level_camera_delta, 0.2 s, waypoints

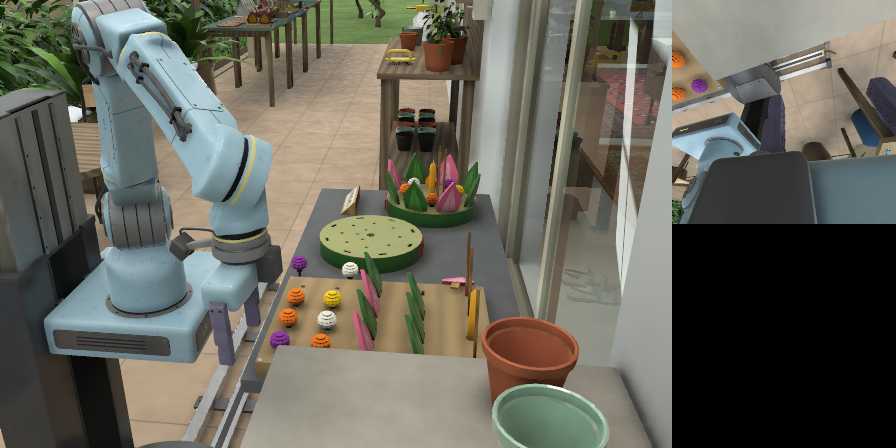R -108 419 672, 5 100 -2, -24 0 -97, 72. Base. Camera 629, 0 40 92, 100 1 0

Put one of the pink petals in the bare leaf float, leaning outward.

R580510590494531486500 B500500500
